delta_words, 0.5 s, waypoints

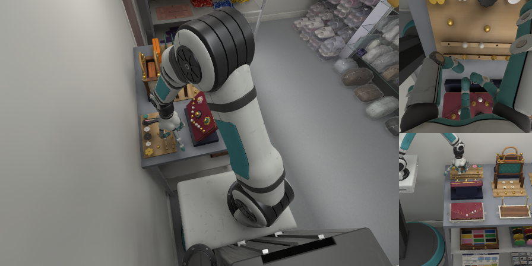R -136 750 437, 0 100 0, 63 0 77, 19, tips 0 -18 133, 112 -37 129, 10 14 133, -11 14 133, -113 -37 129. Base. Head -12 60. Camera 824, 0 87 50, 100 0 0

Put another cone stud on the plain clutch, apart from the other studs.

R left 7 down 54 near 4 tipaway 0 close 1t500500500i500500500m499499500r501499500l500500500 B500500500
